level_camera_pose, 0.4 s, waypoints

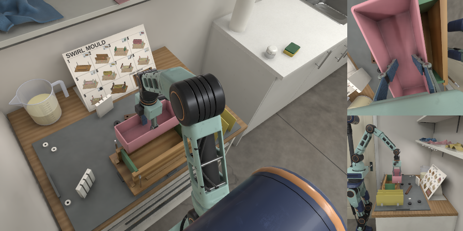R -37 900 573, -1 100 0, 61 0 -80, 57. Base. Camera 1052, 6 82 57, 100 -8 0
R491725393499600500561500420057 B500500500

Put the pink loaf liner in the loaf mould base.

R492725392499600500561501421064
